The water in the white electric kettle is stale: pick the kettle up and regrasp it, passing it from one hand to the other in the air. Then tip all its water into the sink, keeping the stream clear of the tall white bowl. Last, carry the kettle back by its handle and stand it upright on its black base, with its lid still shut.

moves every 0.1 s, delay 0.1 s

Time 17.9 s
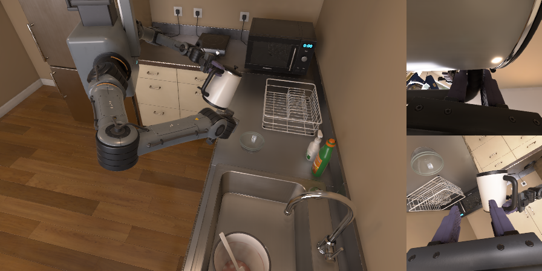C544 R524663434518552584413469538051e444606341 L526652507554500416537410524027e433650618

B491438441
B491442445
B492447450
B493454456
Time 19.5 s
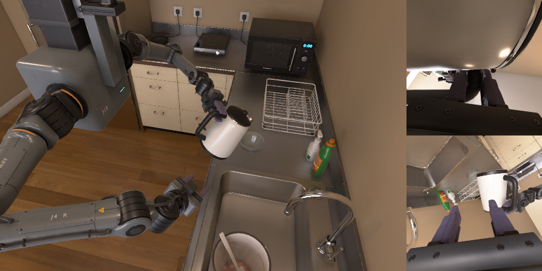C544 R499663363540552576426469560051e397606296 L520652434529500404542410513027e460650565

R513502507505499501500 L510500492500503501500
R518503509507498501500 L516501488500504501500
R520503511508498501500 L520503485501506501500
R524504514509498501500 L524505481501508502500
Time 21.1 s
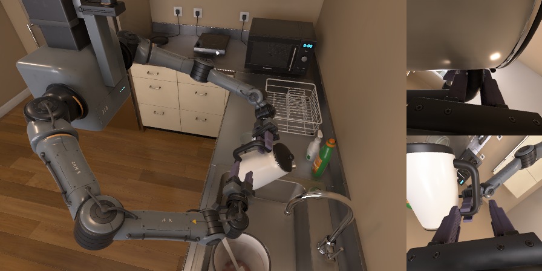C544 R540671386523504597423440521051e446633317 L561665401480501402560421487027e502638499

R514502506505499500500 L512498493501502501500
R508501504 L506498497500501501500
R503500502501500500500
R501499499
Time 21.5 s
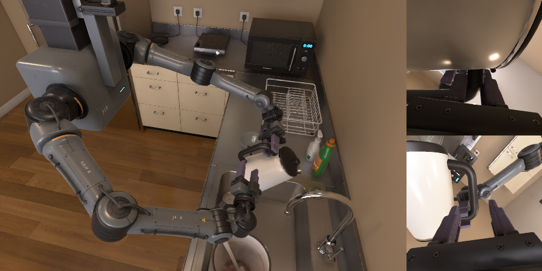C544 R543671388522500598423438517051e449637322 L564665399478501403560421486027e502634489

hold
hold
hold
R502499500
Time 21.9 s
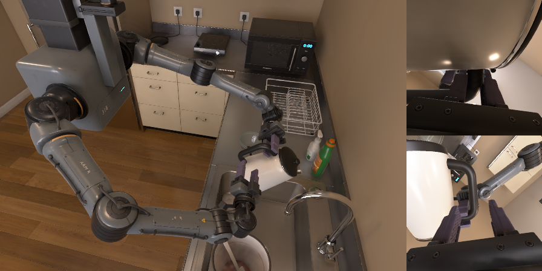C544 R543671388522500597423438517051e449637322 L564665399478501403560421486027e502634489

R502498500
hold
hold
hold
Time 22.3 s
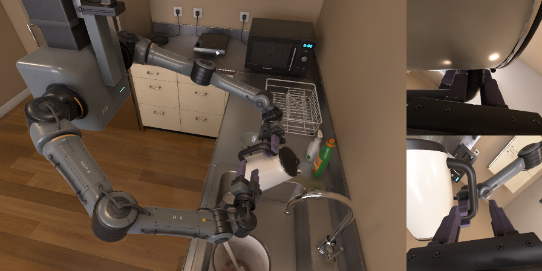C544 R543671388522500597423439517051e449637322 L564665399478501403560421486027e502634489

R503500510501501501500
R505500520502503503500
R507501530503504504500
R508501534503504504500e508505510
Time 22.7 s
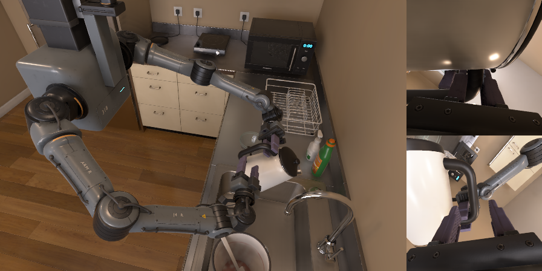C544 R545672396526498597426435518051e450639323 L564665399478501403560421486027e502634489

R508500533502503502500
R508499528501502501500
R508499525
R508498524
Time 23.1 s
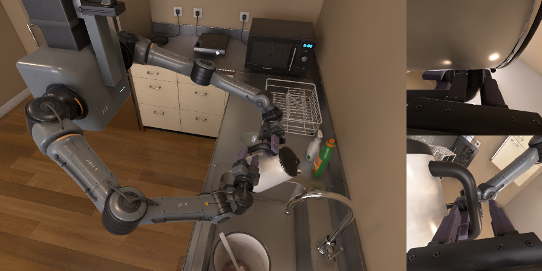C544 R548672409529496596428433519051e454640328 L564665399478501403560421486027e502635489

R508498521
R507499518
R504499510
hold
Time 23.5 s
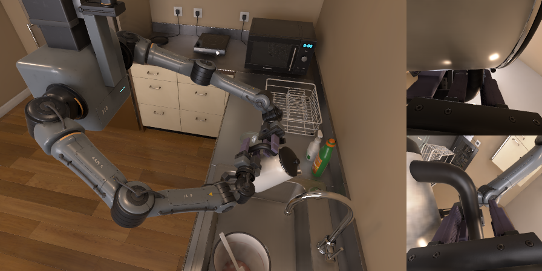C544 R551671417529496596428433519051e457641333 L564665399478501403560421486027e502635489

hold
R501500499500500500460
R501500500500500500460
R501499500500500500460
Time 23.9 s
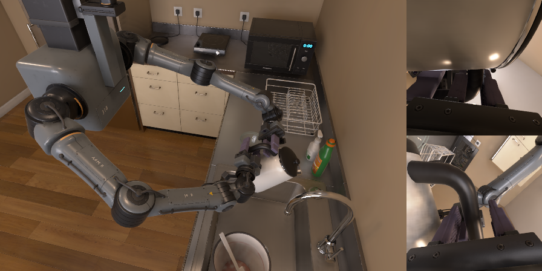C544 R551671417529496596428433519050e457641333 L564665399478501403560421486027e502635489

hold
R501499499500500500465
hold
hold
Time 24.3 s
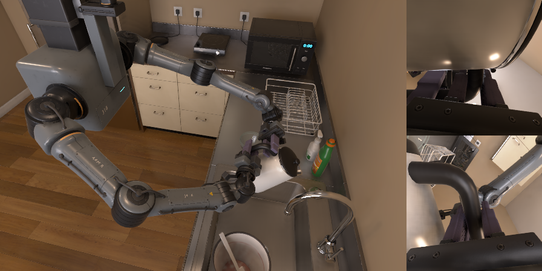C544 R551672417529497596429432519027e457641333 L563665398477500403559421486027e502635489

L502498500501500501500
hold
hold
hold
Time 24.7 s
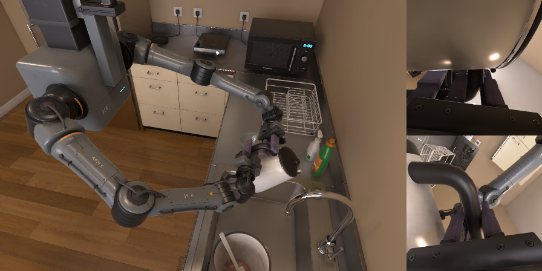C544 R551672417529496596429432519027e457641333 L563665398477501403560421486027e502635489

hold
L503499501500500501520
hold
L502499500
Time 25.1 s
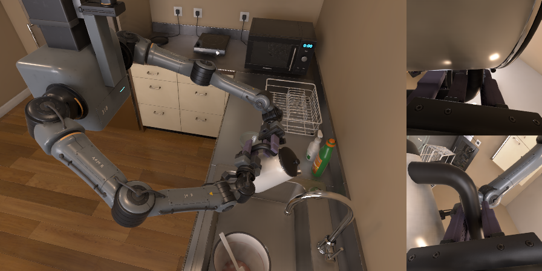C544 R551672417529497596430431519027e457641333 L563665398477500403560421486027e502635489

L502499501501500501500
hold
hold
L502501504
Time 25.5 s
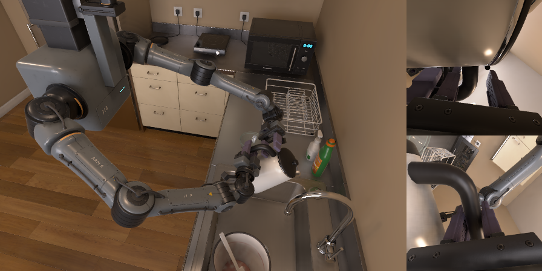C544 R550673417529497596430431519027e457642333 L564665399477500403560422485047e502634488

L504501514
L507500525
L509500534
L509500539500499501500
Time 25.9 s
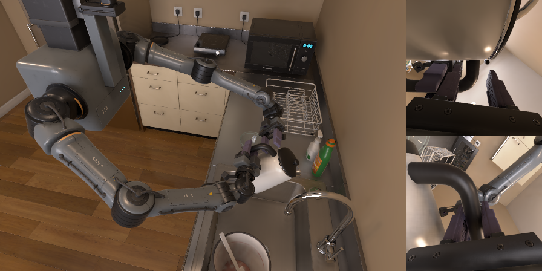C544 R550672417529497596430431519027e457641333 L566665409477501403561422485047e503634494

L508500541501499501500
R502498500500500498500 L503503541502497503500
R503499500500501500500 L496507540503493506500
R503502500501501503500 L488512535504490509529
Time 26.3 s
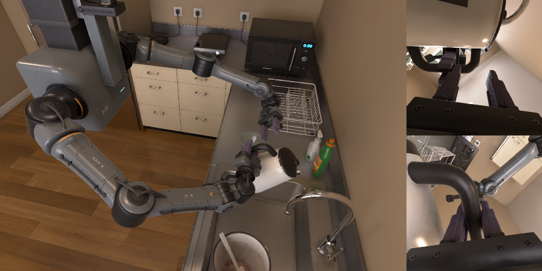C544 R551673417530497595432429519027e457642333 L566667429485503401567427488047e501636513

R502504499501501505500 L482513525505489510500
R504506498501501507500 L479513517505488511500
R506506497502502508500 L478513515505487511500
R506507498502502509500 L478513514505487511500
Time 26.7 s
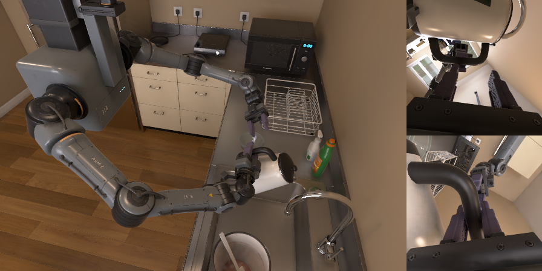C544 R552676416532498595443420518027e456644334 L558673436501509400579439495068e486653536

R505508499502502510500 L477513514505487511500
R505506498502502509500 L477513513505488511500
R504504498502502507500 L477513513505488511500
R504501499502501506500 L478513512505487511500
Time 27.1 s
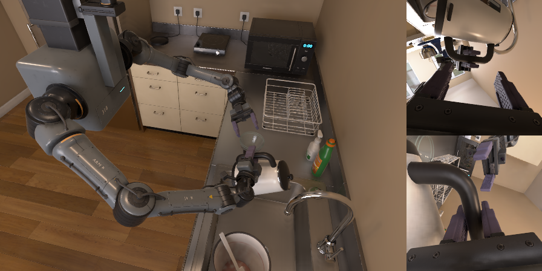C544 R554680415535500594457411516027e456646335 L547679442518519404588453507076e470660549

R504501499502500506500 L477514513505487511500
R503501499502500506500 L477515513505488511500
R503500499502501506500 L477515513505488511500
R503499500503501506500 L476515513505487511500
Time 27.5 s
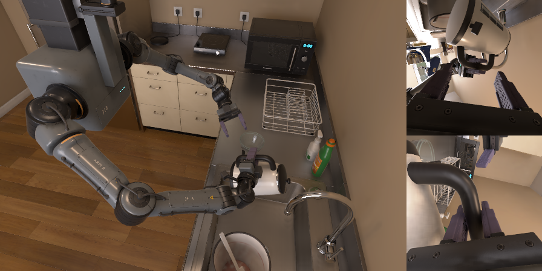C544 R555681415535500594467406513027e456647336 L537686448532531411592468522076e457661559

R503499500503500506500 L476515514506487511500
R503499500502500506500 L476515515506488511500
R504498499502500506500 L477514514505488511500
R504498499503500507500 L476515514505487511500
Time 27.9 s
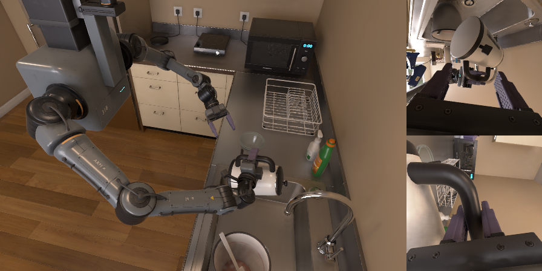C544 R556682415535500594478403508027e456648337 L524693455543546423590483540076e448657567

R503498500503500507500 L476515514506487511500
R503498500503500507500 L476515515506488511500
R503498499502500507500 L476515515505488511500
R503498499502500507500 L475515514505488511500
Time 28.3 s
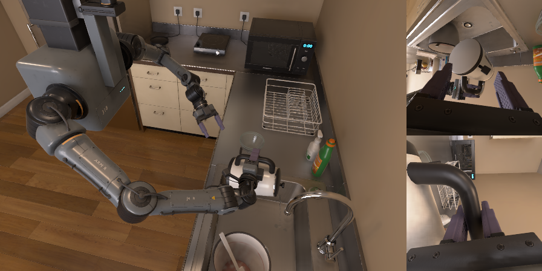C544 R557683415535500594488401505027e457649339 L514699461547559434584492554076e442653572

R503497499503500507500 L476514513505488511500
R503498500503500507500 L481512511505490509500
R503498500503500507500 L486509509504493507500
R503498499503500508500 L492505505502496504500
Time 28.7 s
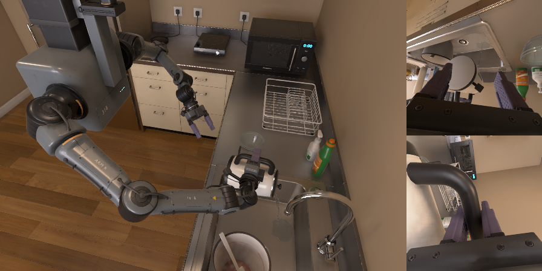C544 R557683415535500594498400501027e457650340 L505705466548569446575499566076e440650574

R504498499503501508500
R504498499503501507500 L500500500
R503499499503500508500 L501499500500500500500
R503498500503500508500
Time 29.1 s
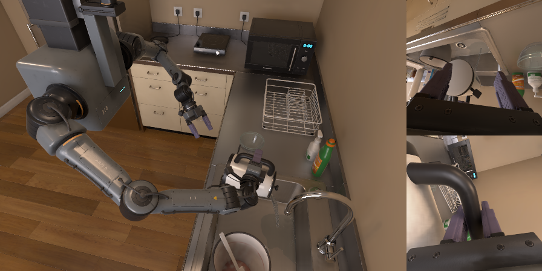C544 R558683414536500593510401496027e458650341 L504705467547570447575500567076e439650574

R503498500503500508500
R503499499503500508500
R502499499503500508500
R502499500503500508500
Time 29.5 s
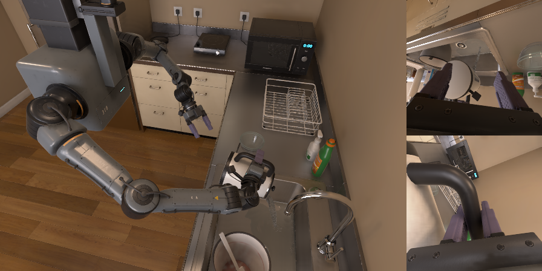C544 R559683414536500593519402492027e458650342 L504705467547570447575500567076e439650574

R503499500503500508500
R503499499503500509500
R503498499503500509500e502502506
R503498499503500508500
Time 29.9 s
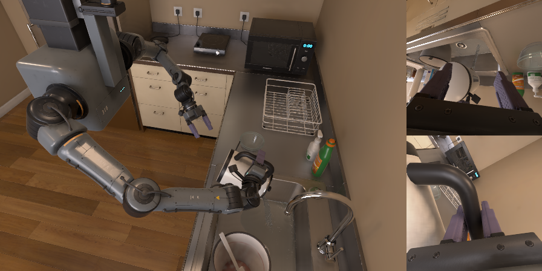C544 R560684414536500593530405489027e459651344 L504705467547570447575500567076e439650574

R502499500504500508500 L501500500
R502499500504500509500
R502499500503500509500
R502498500502500508500
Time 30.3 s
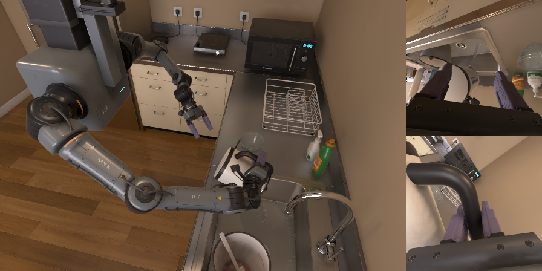C544 R560684414536500593540410485027e460651346 L504705467547570447575500567076e439650574

R502498500502500506500e503501506
R502499499502500505500
R501499500
hold
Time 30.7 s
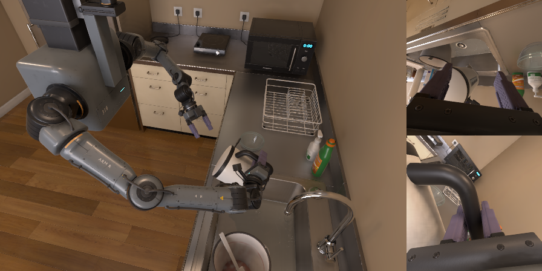C544 R561684414536500593544412483027e460651347 L505705467547570447575500567076e439650574

hold
hold
hold
hold
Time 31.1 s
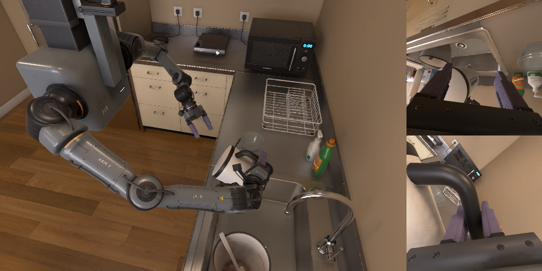C544 R561684414536500593544412483027e460651347 L505705467547570447575500567076e439650574

hold
hold
hold
hold
